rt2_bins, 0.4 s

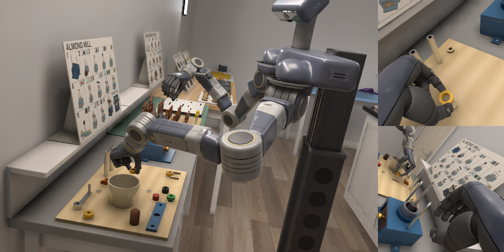R 471 -281 217, 22 48 -85, 31 79 53, 20, tips 15 30 124, 21 64 125, 4 64 125, -12 65 122, -28 67 109. L 510 186 66, -19 -32 -93, -86 51 1, 11, tips 15 -28 125, 15 -64 126, 6 -44 64, -10 -42 57, -22 -41 52. Base. Camera 272 1210 549, 7 -95 -29, -99 -11 13

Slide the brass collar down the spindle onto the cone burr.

0 128 128 128 128 128 128 203 128 128 128 128 128 128 128 128 128 128 128 128 128 128 128 130 65 172 128 128 128 255 128 128 128 128 128 128 128 128 129 128 129 129 128 128 129 128 128 128
